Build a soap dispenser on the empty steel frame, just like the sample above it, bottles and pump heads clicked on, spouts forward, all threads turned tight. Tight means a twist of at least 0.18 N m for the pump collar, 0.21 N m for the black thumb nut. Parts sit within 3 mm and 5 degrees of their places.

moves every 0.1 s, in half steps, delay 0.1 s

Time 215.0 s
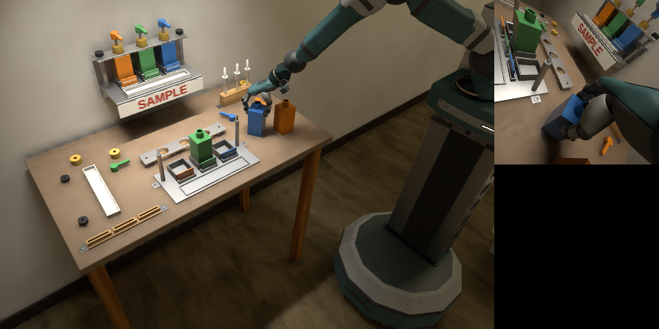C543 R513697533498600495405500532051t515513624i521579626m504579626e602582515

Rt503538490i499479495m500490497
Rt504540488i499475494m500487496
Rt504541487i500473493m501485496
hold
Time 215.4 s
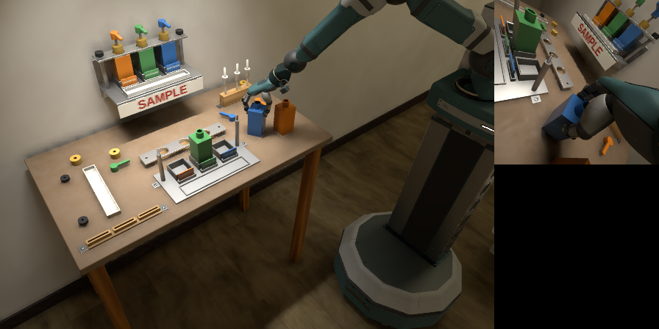C543 R513697533498600495405500532048t515516624i521578625m504579625e602582515

R500494500
R500466500
R501434502
R504408510
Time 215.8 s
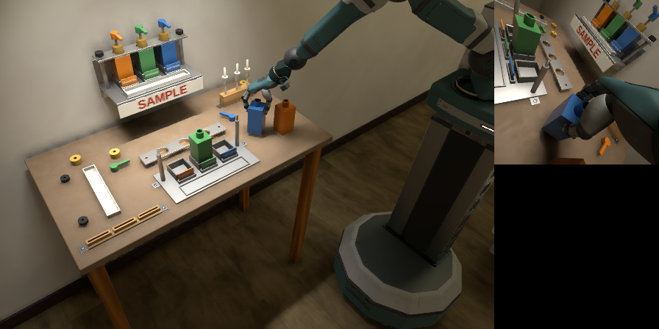C543 R512692533498600495405500532048t515516624i522578625m505579625e603580515

R507400519502502499500
R520410539500508500500
R533426559499512498500
R553440568499514498500
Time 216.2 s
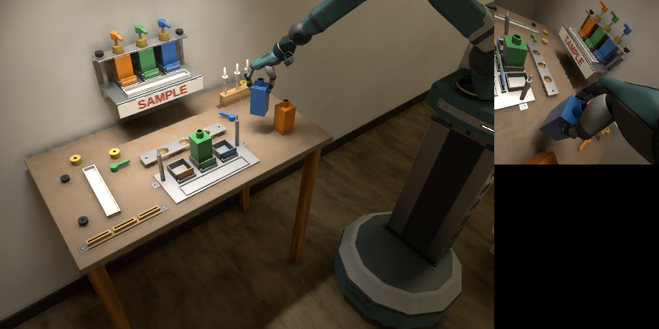C543 R516673540497600495407499536048t515516624i522578625m505579625e611568515

R568450566500514500500
R582456557500514500500
R589460550500514500500
R592464541499514498500
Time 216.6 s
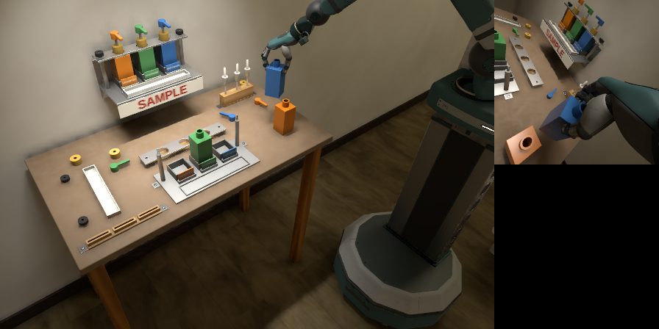C543 R531662552497600495411499545048t515516624i522578625m505579625e623558518

R591466532501512497500
R577474524501510497500
R558484517500508500500t506541486i498473493
R535498511
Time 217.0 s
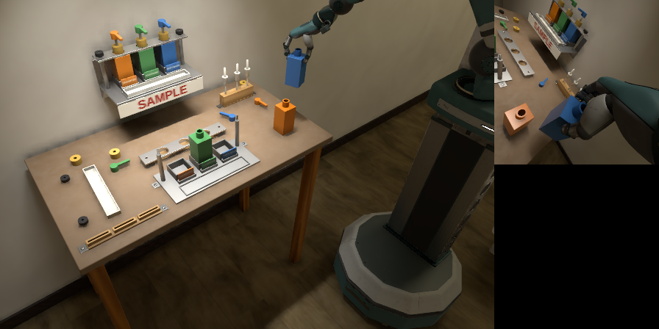C543 R548656558497600495415500553048t515516624i522578625m505579625e636549517

R518508505
R507508503499500498500
R501502502499500498500
hold
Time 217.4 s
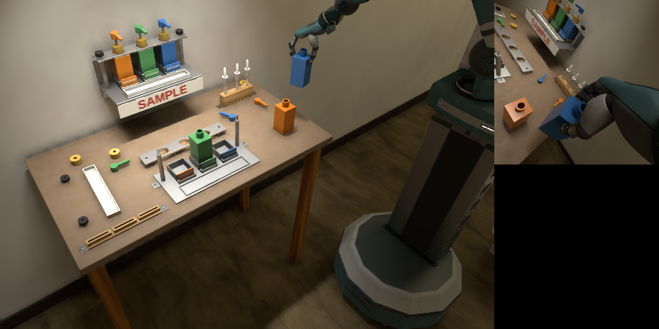C543 R552657559497600496416500554047t517516624i522578625m505579625e639548516

hold
hold
B504500500
B511500500
B519500500
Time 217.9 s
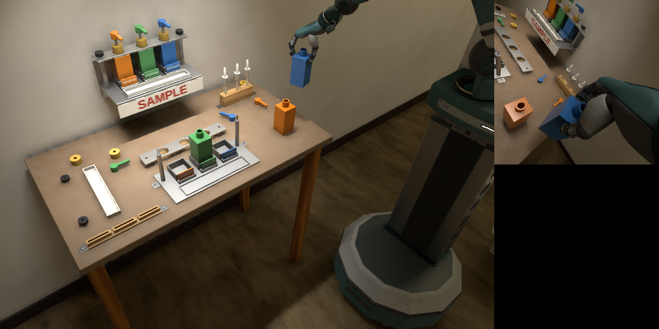C543 R552656559497600495416500554047t517516624i522578625m505579625e638548516

Rt503540487 B527500500
B534500501
B541500501
B548500501
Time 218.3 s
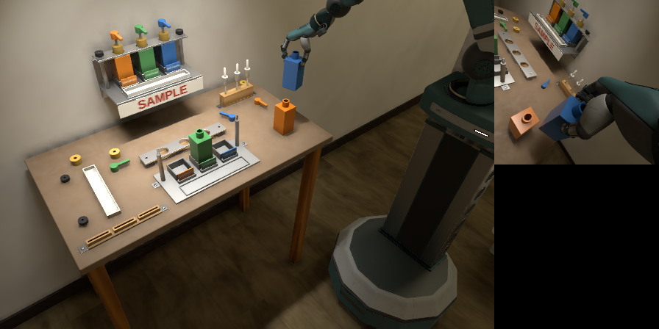C543 R543656552497600495416500554047t517516624i522578625m505579625e630548509

B554500500
B558500501
B563500501
B567500501
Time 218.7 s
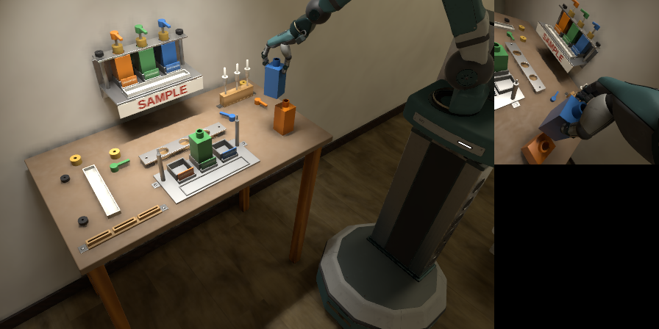C543 R525657538497600495416500554047t516516624i522578625m505579625e612548496

B569500500
B571500501
B572500501
B572500501
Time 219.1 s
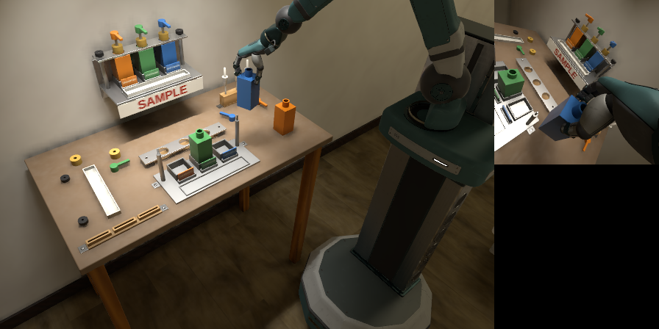C543 R501657520497600495416500554047t516516624i522578625m505579625e588548477

B570500501
B569500501
B566500501
B563500500
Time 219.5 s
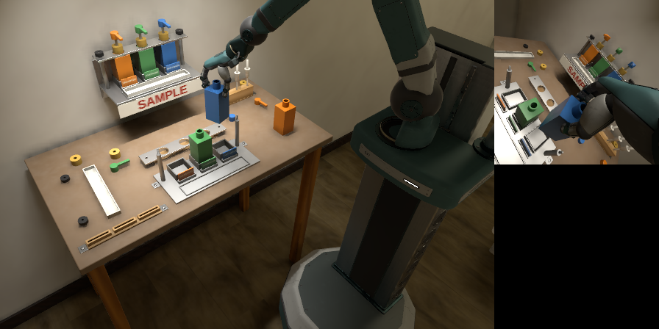C543 R476657501497600495415500553047t516516624i522578625m505579625e564548459

B558500500
B553500500
Rt502540487m500486497 B547500501
B541500501
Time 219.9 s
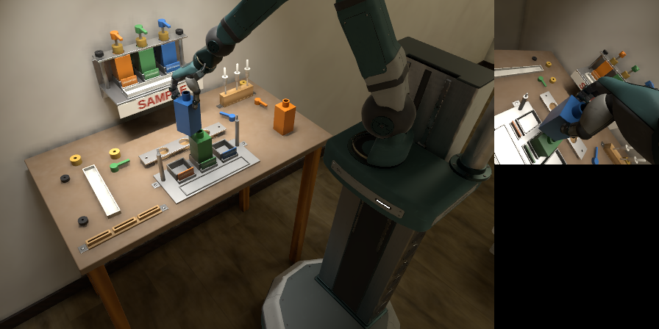C543 R456657485497600496415500553047t516516624i522578625m505579625e544548443

B534500500
B526500500
B518500500
B510500500
